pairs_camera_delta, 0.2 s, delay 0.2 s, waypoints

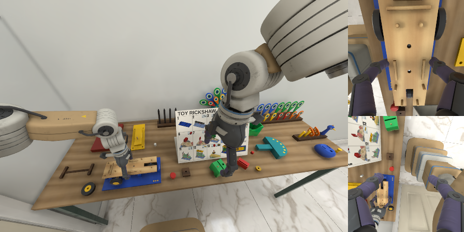R 118 111 335, -1 76 66, 21 64 -74, 85, tips 0 -51 146, 0 50 147. L -219 254 570, -1 75 66, -14 -65 74, 73, tips 0 51 146, 0 -38 147. Base. Head -7 41. Camera 1400, 0 -75 -66

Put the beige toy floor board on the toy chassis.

R: position x=+0 y=+0 z=+0 grip=-1 thumb thumb_x=+0 thumb_y=+0 thumb_z=+0 index index_x=+0 index_y=+0 index_z=+0 | L: position x=+0 y=+8 z=+6 rotation rx=+0.1 ry=+0.0 rz=+0.0 grip=-15 thumb thumb_x=+0 thumb_y=-42 thumb_z=-8 index index_x=+0 index_y=+53 index_z=-24 | base forward=+0 left=+0 turn_left=+0.0
